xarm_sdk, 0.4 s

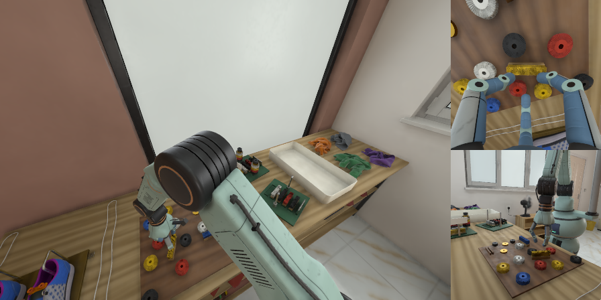R 425 260 104, -1 -1 -100, -63 78 0, 43, tips 0 -29 147, 26 15 147, -26 15 147. Base. Camera 48 173 780, 73 -36 -58, -44 -90 0
arm.set_servo_cartesian([425.4, 259.6, 103.9, -179.7, -0.8, -141.2])
arm.set_gripper_position(258)
arm.move_thumb(0.0, -29.4, 146.8)
arm.move_index(25.8, 14.8, 146.6)
arm.move_middle(-25.6, 14.7, 146.8)
base.move(0.0, 0.0, 0.0)

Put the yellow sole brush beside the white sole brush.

arm.set_servo_cartesian([425.2, 265.0, 95.9, -180.1, -0.5, -141.1])
arm.set_gripper_position(256)
arm.move_thumb(0.0, -29.5, 146.8)
arm.move_index(25.7, 14.1, 146.7)
arm.move_middle(-25.9, 15.0, 146.7)
base.move(0.2, 0.0, 0.0)
